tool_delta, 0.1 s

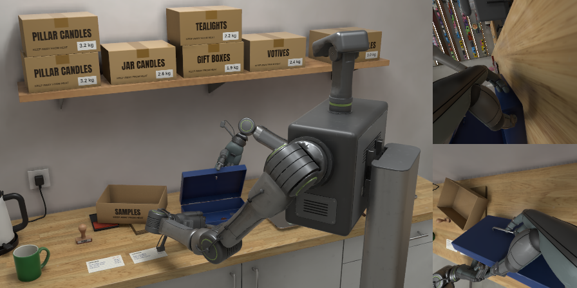R -17 838 1968, -42 41 -81, -27 79 54, 62, tips 17 1 149, 19 107 149, 8 54 75, -12 51 67, -26 50 60. L -85 994 1789, 13 49 86, -99 0 15, 62, tips 18 -13 148, 28 -86 148, 8 -101 149, -12 -50 70, -26 -48 64. Camera 1029, 0 34 94, 100 1 0

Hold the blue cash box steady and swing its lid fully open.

R514513482520505515485t506533499i502462496m500500500r500499500l500500500 L499500501500500500485t500495500i500500500m499505499r500501500l500500500
